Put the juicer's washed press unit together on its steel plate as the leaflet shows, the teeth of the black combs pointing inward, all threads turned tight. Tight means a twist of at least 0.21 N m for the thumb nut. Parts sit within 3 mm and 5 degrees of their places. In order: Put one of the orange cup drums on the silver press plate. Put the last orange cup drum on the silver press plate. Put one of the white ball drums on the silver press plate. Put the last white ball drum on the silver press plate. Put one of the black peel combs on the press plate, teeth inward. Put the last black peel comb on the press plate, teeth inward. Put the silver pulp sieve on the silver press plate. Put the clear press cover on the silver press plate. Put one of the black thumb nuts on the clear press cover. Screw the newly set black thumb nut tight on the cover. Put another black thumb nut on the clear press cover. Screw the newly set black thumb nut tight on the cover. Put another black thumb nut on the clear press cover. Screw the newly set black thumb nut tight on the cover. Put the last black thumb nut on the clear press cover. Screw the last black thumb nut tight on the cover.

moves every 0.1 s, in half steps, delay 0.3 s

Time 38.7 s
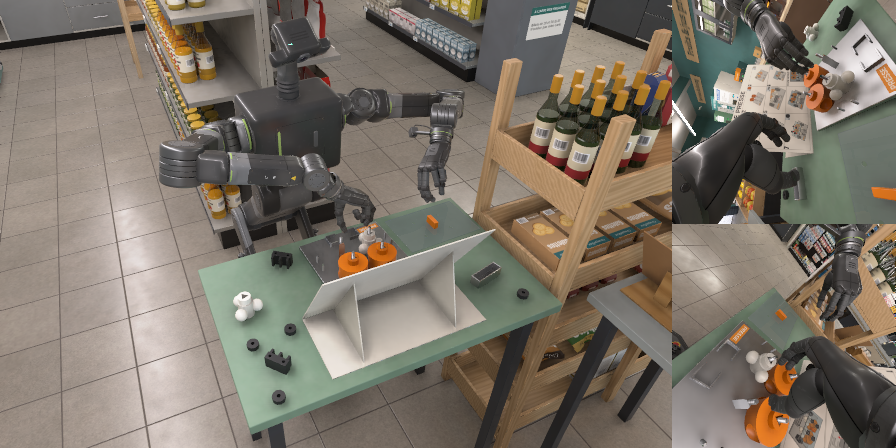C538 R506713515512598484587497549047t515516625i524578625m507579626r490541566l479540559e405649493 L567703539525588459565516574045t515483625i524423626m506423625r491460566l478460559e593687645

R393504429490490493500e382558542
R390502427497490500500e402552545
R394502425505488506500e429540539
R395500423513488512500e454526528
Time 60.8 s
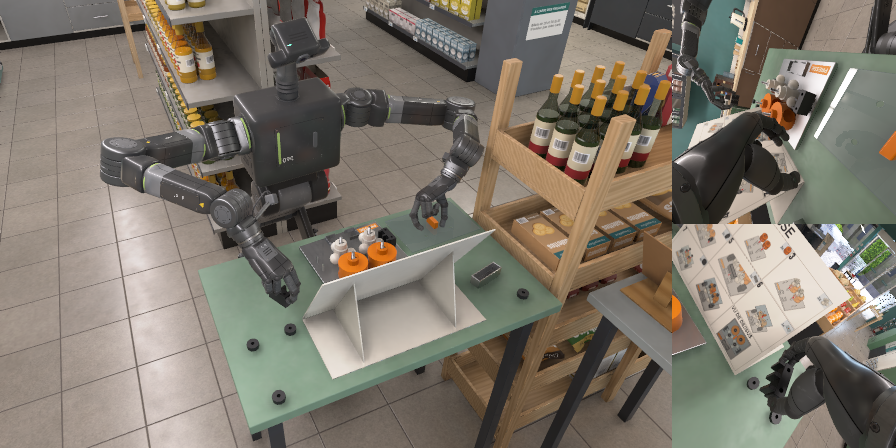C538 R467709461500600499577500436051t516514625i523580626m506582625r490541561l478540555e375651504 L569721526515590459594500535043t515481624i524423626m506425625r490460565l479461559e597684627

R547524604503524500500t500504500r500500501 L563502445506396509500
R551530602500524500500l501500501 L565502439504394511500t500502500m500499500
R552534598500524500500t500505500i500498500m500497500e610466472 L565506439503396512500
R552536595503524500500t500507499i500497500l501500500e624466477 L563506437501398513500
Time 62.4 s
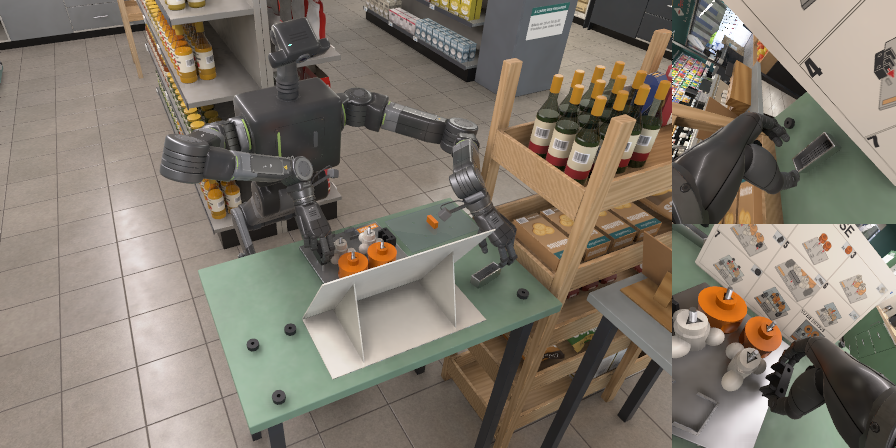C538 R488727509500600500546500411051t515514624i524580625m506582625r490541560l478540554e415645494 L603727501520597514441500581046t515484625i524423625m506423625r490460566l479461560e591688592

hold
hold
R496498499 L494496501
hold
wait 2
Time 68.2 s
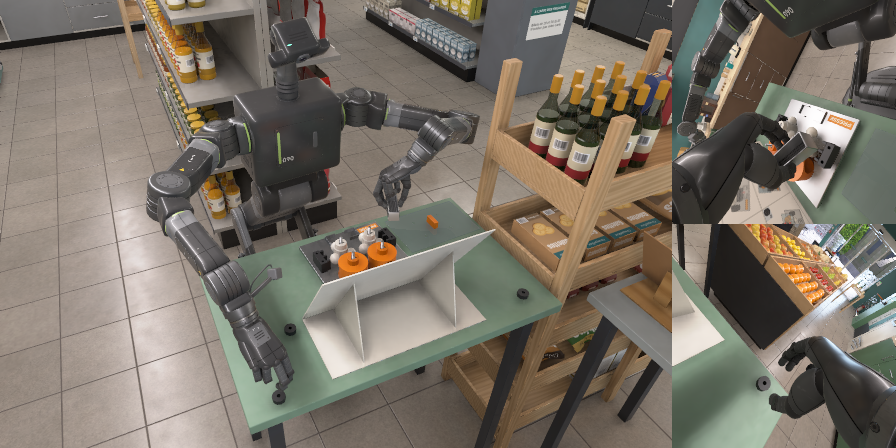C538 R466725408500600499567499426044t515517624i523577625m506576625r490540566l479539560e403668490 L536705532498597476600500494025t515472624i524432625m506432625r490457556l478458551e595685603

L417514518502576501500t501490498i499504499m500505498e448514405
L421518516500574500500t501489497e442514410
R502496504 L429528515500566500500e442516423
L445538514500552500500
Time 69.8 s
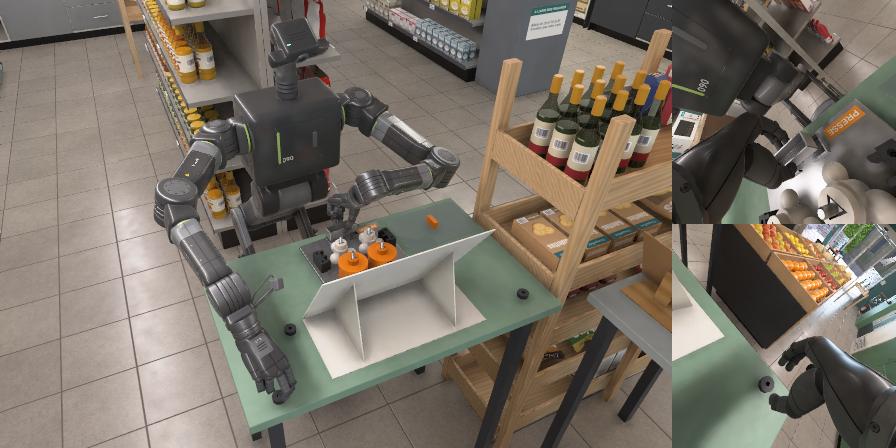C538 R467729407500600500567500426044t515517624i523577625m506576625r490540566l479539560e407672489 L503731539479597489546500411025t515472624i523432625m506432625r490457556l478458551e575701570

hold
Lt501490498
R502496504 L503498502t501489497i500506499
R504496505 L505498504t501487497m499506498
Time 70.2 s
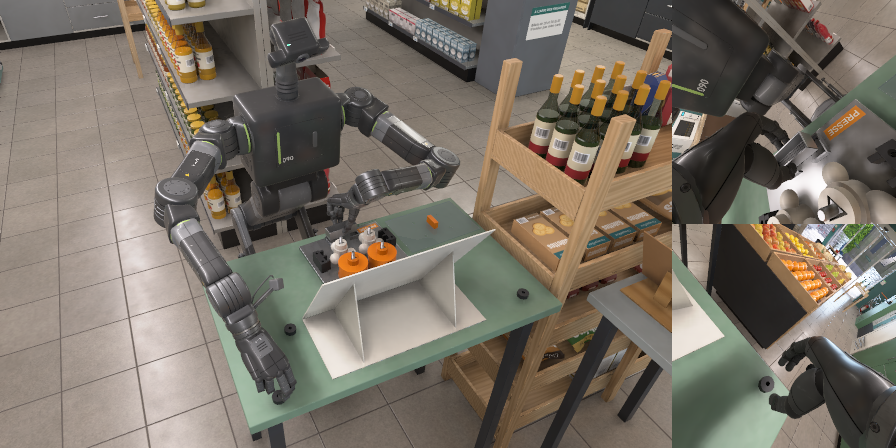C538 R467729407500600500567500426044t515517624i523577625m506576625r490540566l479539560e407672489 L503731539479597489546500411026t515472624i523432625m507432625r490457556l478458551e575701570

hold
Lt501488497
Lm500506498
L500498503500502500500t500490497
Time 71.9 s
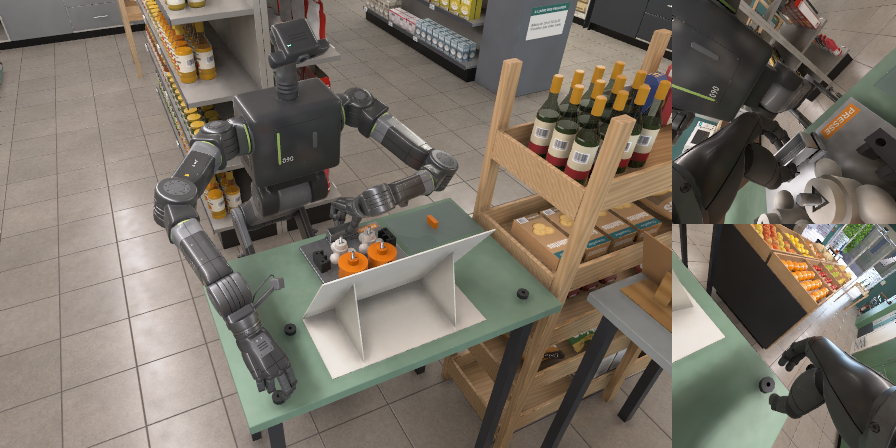C538 R467729408500600500567500426044t515517624i523577625m506576625r490540566l479539560e406672489 L504733538469595501541514410026t515472624i524431625m507432625r490457556l478458551e574704570

L500502500502500491500t501492498i500504499m499504499
L501502496498500493500t500493498m500503499
L501502498489500495500t500492498m500504499
L499502504483500493500t500491498
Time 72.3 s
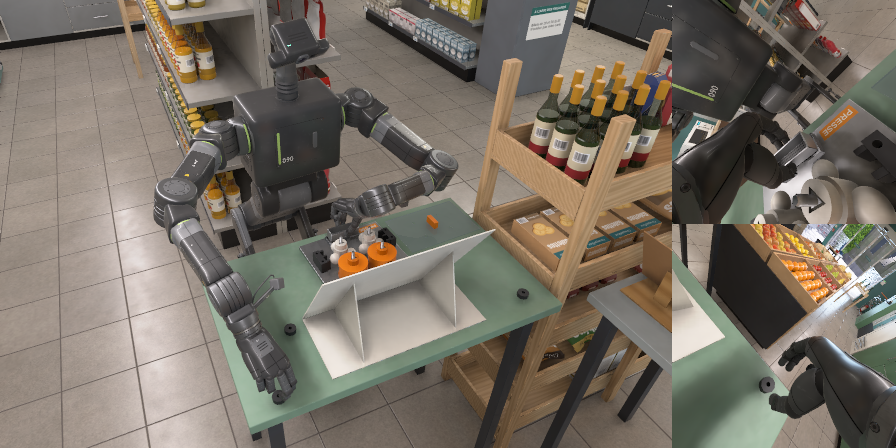C538 R467729407500600500567500426044t515517624i523577625m506576625r490540566l479539560e406672489 L504733538473596503542515410026t515473624i524432625m506432625r490457556l478458551e573703569

L497504508482500491500t500491498i499506498m500506498
L497506508483500493500
L497508508489500494500t500490498
L500508507t501488497i499507499m500507498
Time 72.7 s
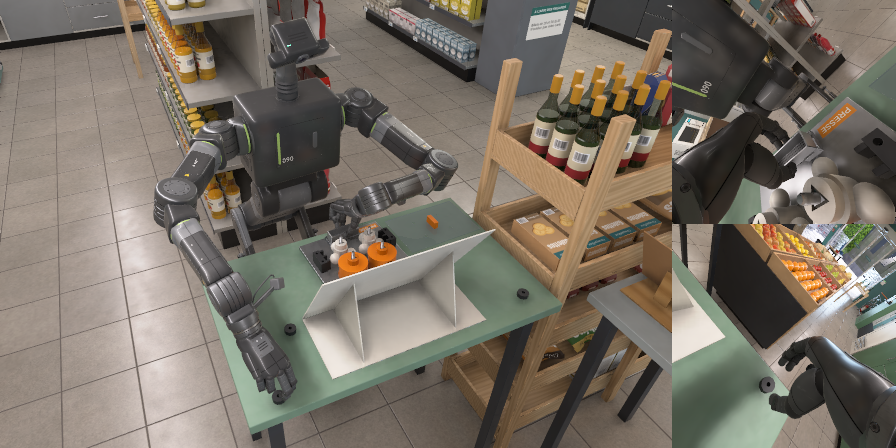C538 R467729408500600500568500426044t515517624i523577625m506576625r490540566l479539560e407672489 L504734538477597496542506409026t515472624i524431626m506431625r490457556l478458551e574702569

Lt501486497
hold
L500500503t501488497
Lt500490498i500505499m499505499l500500499
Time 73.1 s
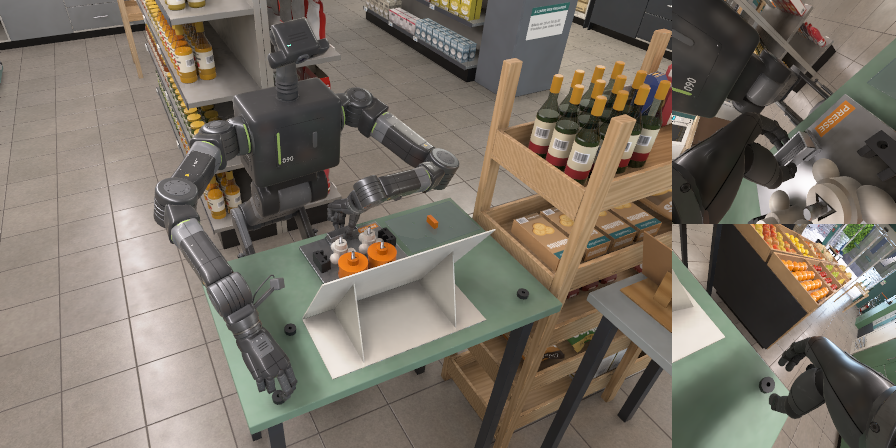C538 R467729408500600500568500426044t515517624i523577625m506576625r490540566l479539560e407672489 L504736539481598490542499409025t515472624i523432625m507432625r490457556l478458551e575702570

Lt500492498i500504499m499504499
Lt500495499i500503500m500502500
Lt500499500i500501500m501501500l500500501
Lt500501500i500499500m501499500
Lt500501500i500498500m500498500
Lt500502500i500498500m500498500
Lt500502500i500497500m500497500
Lt500503500r500500501
Li500499500m500499500r500501502l501501503
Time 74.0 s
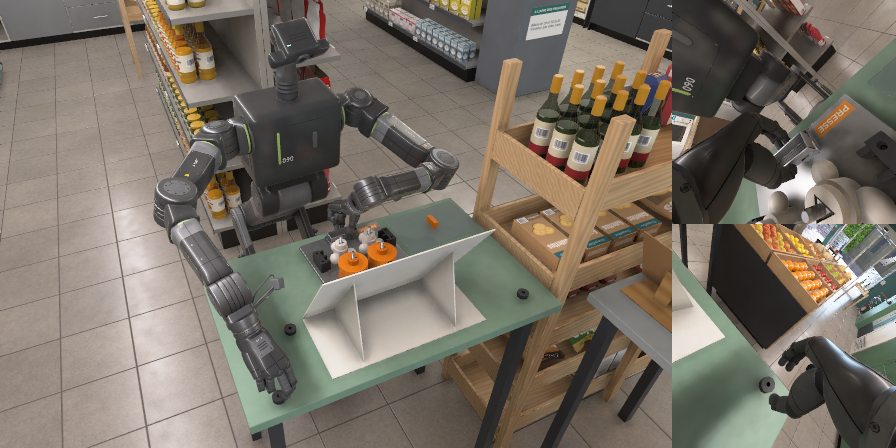C538 R467729408500600500567500426044t515517624i523577625m506576625r490540566l479539560e406672489 L504736539481598490542499409029t515475625i524430626m507431625r490457556l477458551e575703570

Lr500502506l501502505
Lr500501503l501501504
L500490503t500504500i500498500m499497500r501503504
L505472504500498500500i500497500r500502504l501500502
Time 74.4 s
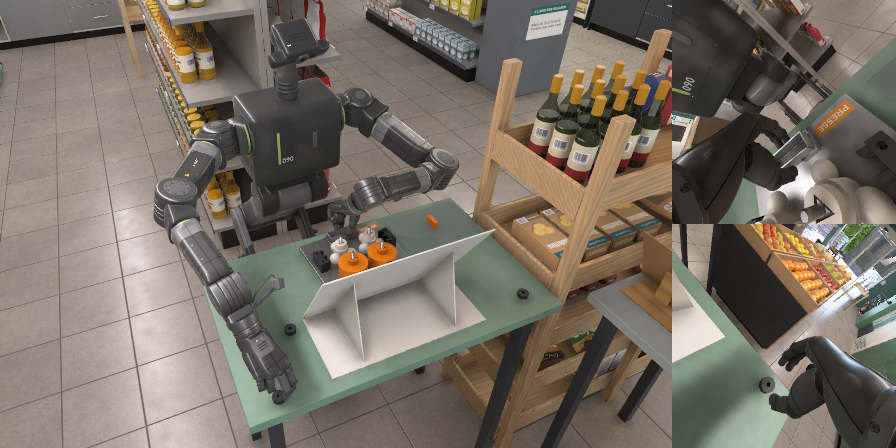C538 R467729408500600500568500426044t515517624i523577625m506576625r490540566l479539560e406672489 L504736539481598490542499409034t515477625i524428626m507428626r490458558l478459553e575703570

L517454507496488499500l500500502
L545448516490468500500m500499500r500500502
L574456527484448498500t500495500i500505500m500505500r500499502l501501502e577470598
L601472535478432496500t501492499i500504499m500503499e587470641
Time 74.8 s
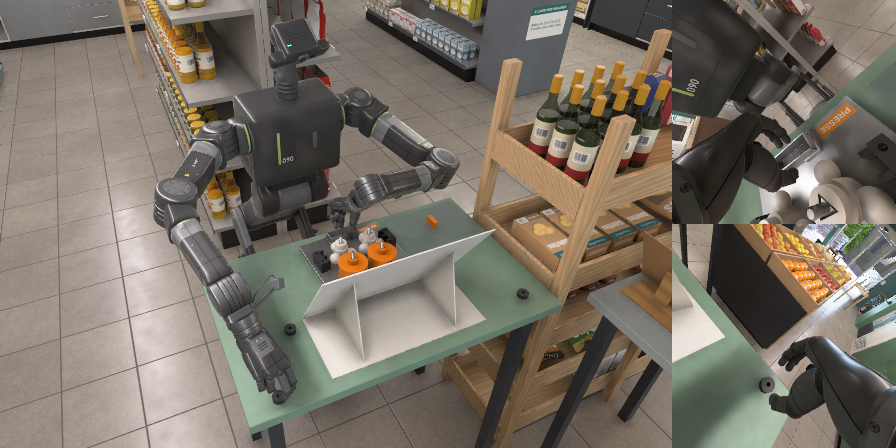C538 R467729407500600500567500426044t515517624i523577625m506576625r490540566l479539560e406672489 L505731539481598488545498411040t515481625i524425626m506425626r490461564l478460557e576700571

L613486539478424493500t500498500i500502500m500501500e580474668
L616496538481420496500t500497499i500502499m500502499e560474678
L613496536484422498500t501490498i499506499m500506499r500500498l500500499
L616496535488422503500t500501500i500501500m501500500r500500501l500500501
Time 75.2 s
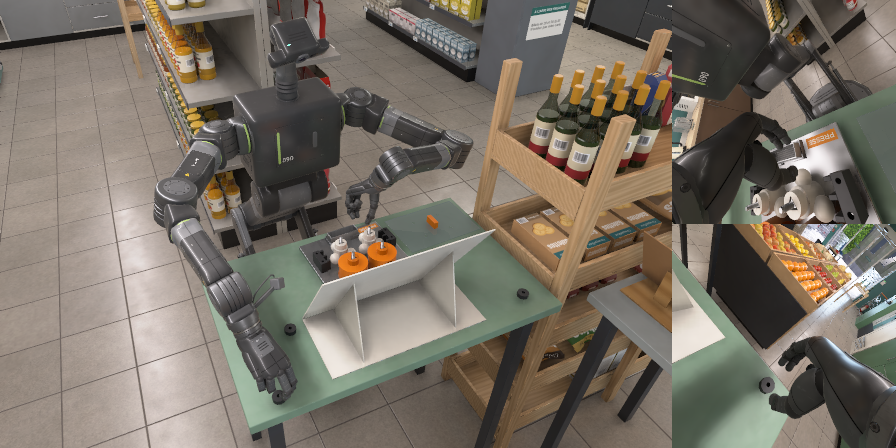C538 R467729408500600500568500426044t515517624i523577625m506576625r490540566l479539560e406671489 L520725543491595472574487433032t515476624i524429625m506429625r490460566l479461559e588696587

L616494535488424509500t500494499i500503500m500502500r500500499l500500499
L617494534489426515500t499505501i501498501m500499501r500500501l500500501
L615496533487430518500
L605498530486436519500
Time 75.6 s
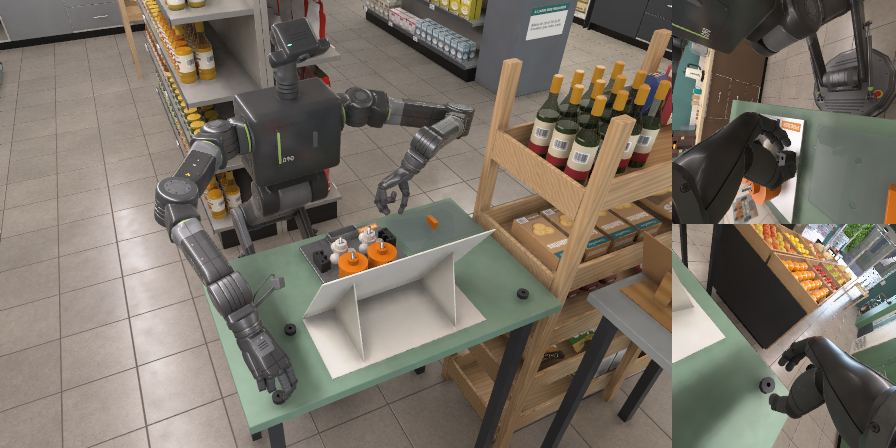C538 R467729408500600500567500426044t515517624i523577625m506576625r490540566l479539560e407672489 L544725550509592462597483484026t516472624i523432625m506431625r490460566l479461559e596690624

L588502525487446515500
L555516516491464508500
L524522508495484504500
L506516502497494500500
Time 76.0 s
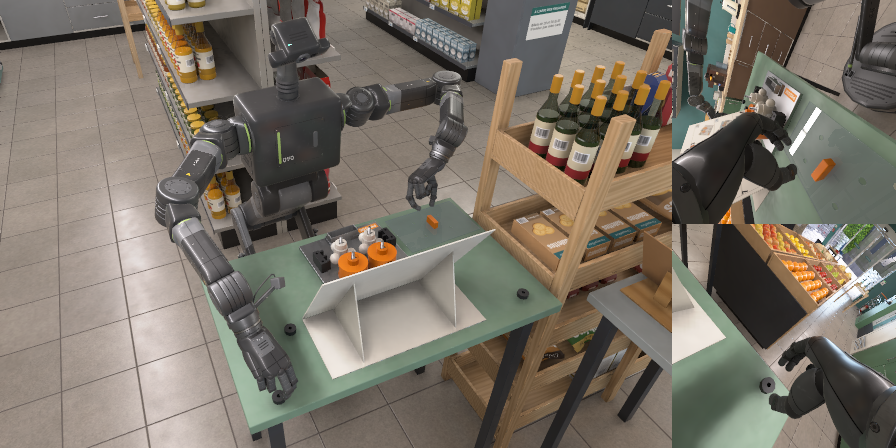C538 R467729408500600500568500426044t515517624i523577625m506576625r490540566l479539560e407672489 L569724557517590460593498535029t515475624i524431626m506431625r490460566l479461560e588674658

L502504501
hold
hold
hold
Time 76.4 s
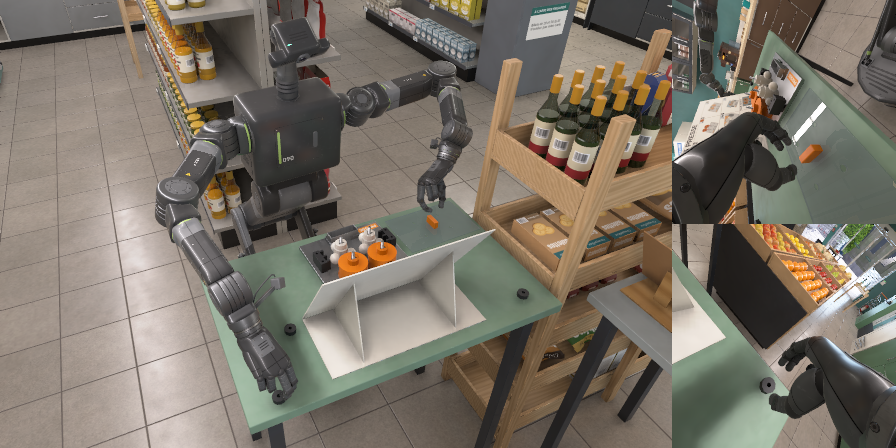C538 R467729408500600500568500426044t515517624i523577625m506576625r490540566l479539560e407672489 L573728558519589459590500543029t515475624i524431626m506431625r490460566l479461560e587672661

hold
L496498499
L494498498
hold
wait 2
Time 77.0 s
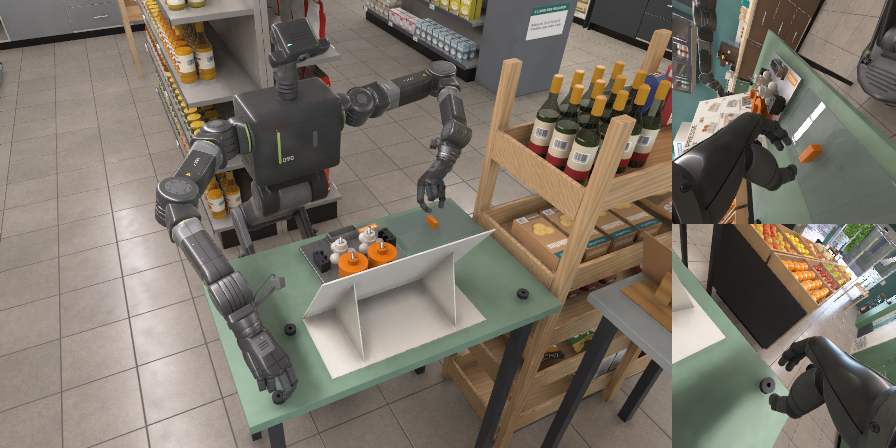C538 R467729408500600500567500426044t515517624i523577625m506576625r490540566l479539560e407672489 L572728557519589459590500543029t515475624i524431626m506431625r490460566l479461560e587672661

L499514502t500496500i500504500m500504500
L499532502t501493499i499504499m500504499r500500499l500500499
L499546502t500498500i500503500m500502500r500499500l501500500
L499548502t500496499i499503499m500502499
L499540502t501489497i499507498m500506498r500499498l500500498
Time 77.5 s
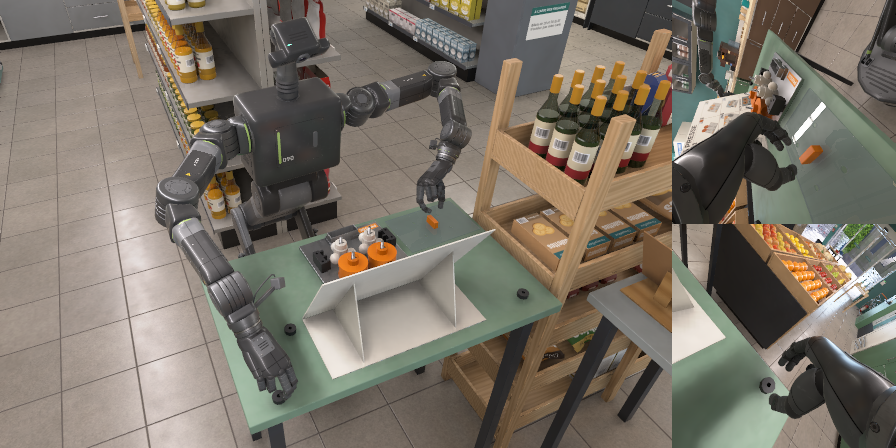C538 R467729408500600500567500426044t515517624i523577625m506576625r490540566l479539560e407672489 L572730557519589459590500543026t515474624i524433626m506433625r490460566l479461560e587672660

L499528502t500497500i500504500m500504500r500501500l500501500
L499514502t500500501m500503501r500500501
Lt500507501i501496501m500502501l500500501
Lt500505501m500504501
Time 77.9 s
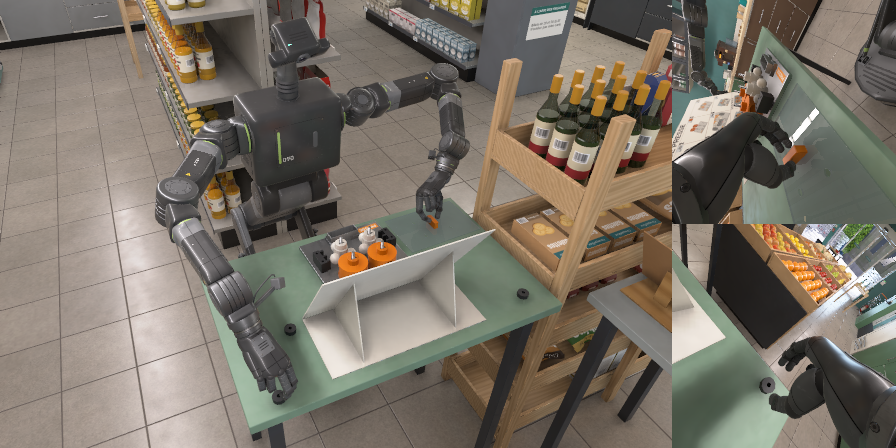C538 R467729408500600500567500426044t515517624i523577625m506576625r490540566l479539560e407672489 L572739557519589459590500543013t515466623i523439624m506438624r490459565l479461559e588674659

Lt501493499i499504499m500503499r500500499
Lt502480494i498511497m500507496r500500497l500500498
Lt503472489i498515495m499511493l501500497
Lt502476490r500500497
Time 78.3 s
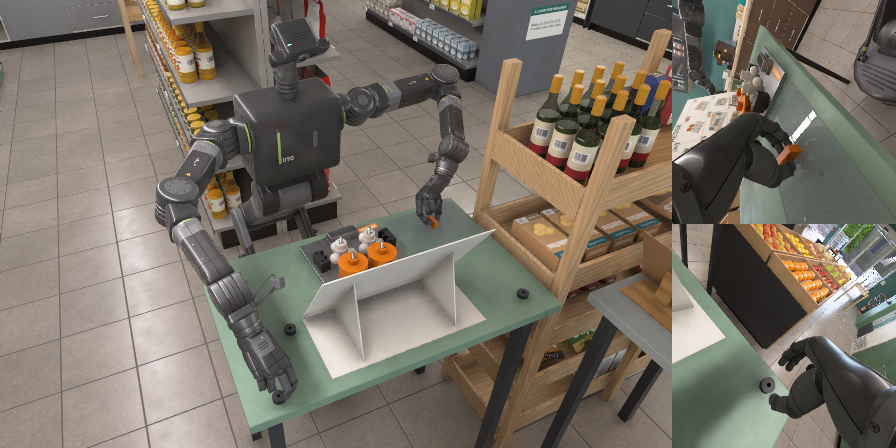C538 R467729408500600500567500426044t515517624i523577625m506576625r490540566l479539560e407672489 L572740557519589459590500543018t515471624i524436625m506440626r490460566l479461559e588674659

L497484500i498512496m499512494r500500497l501499497
L497464500i498512496r500500497
L494440498r500500497l500500498
L489418495r500500497l500500498
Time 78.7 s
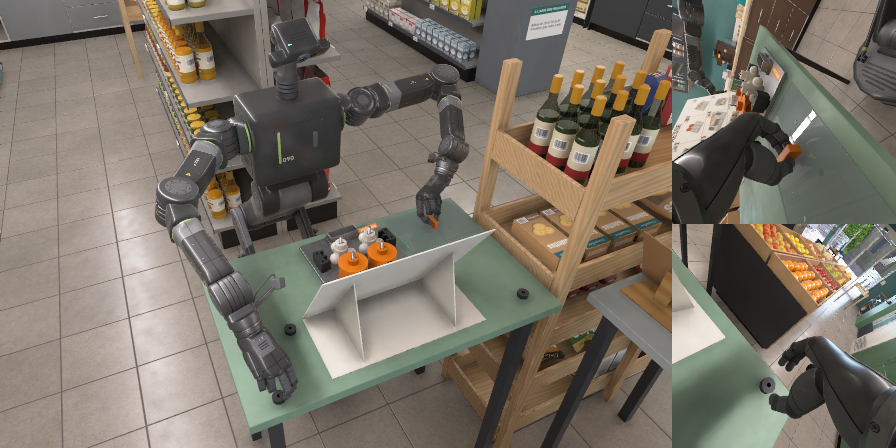C538 R467729408500600500567500426044t515517624i523577625m506576625r490540566l479539560e407672489 L572740557519589459590500543008t516464623i523441624m506441624r490460563l479461557e588674659

L476408485
L459410472r500499497l500499498
L439424458
L424438444500498500500
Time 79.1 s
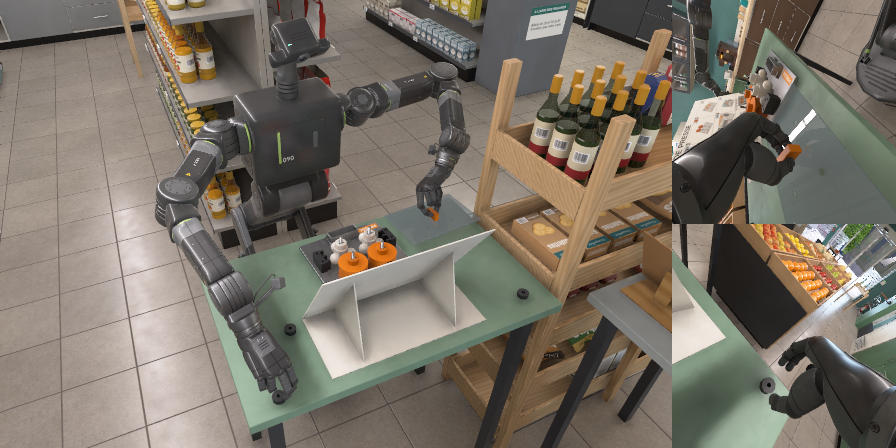C538 R467729408500600500567500426044t515517624i523577625m506576625r490540566l479539560e407672489 L571728557519589459590500543008t516464623i523441625m506441624r490460559l479460554e588673660

L411454435m500511495r499499499l500499499e536552390
L407466431e530546371
L404476432500498500500e520538361
L402482431t501478491r500499499e509534356
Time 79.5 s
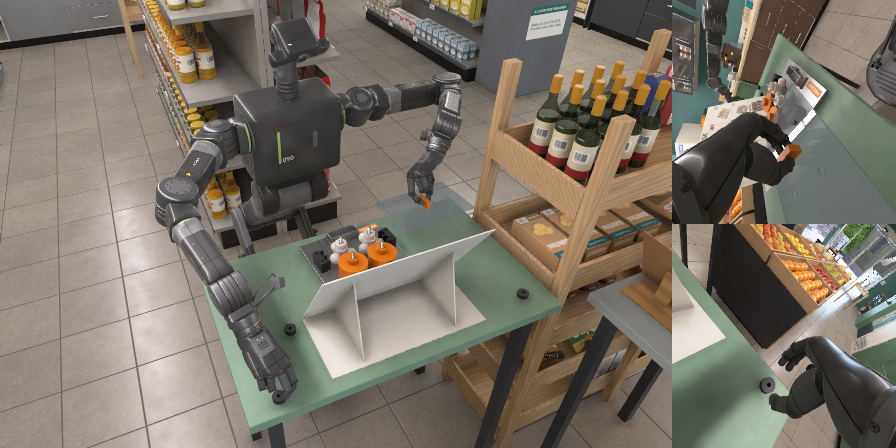C538 R467729408500600500567500426044t515517624i523577625m506576625r490540566l479539560e407672489 L558714547520589459590500543008t516464623i523441625m506441624r490459557l479459552e594682644

L401488429499498502500
L402492431
L404496432500498500500
L407498434
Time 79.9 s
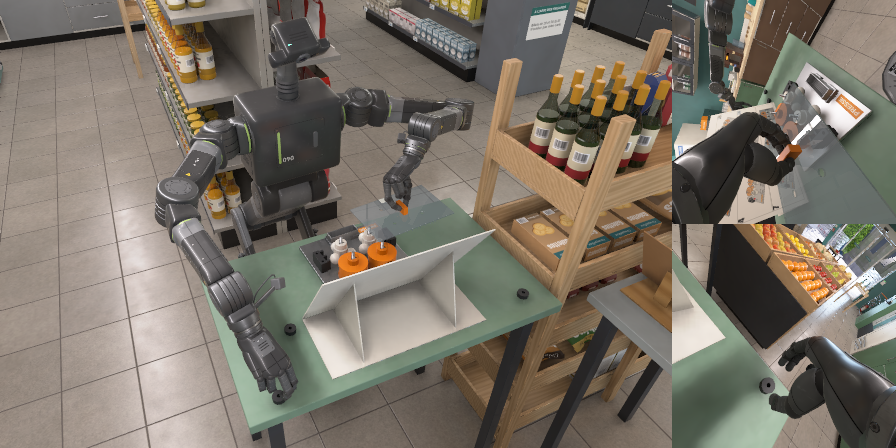C538 R467729408500600500567500426044t515517624i523577625m506576625r490540566l479539560e407672489 L540710532520589460590500544008t516464623i523441625m507441624r490458556l478458551e596688615

L423506446
L444516464
L473520483
L491516496
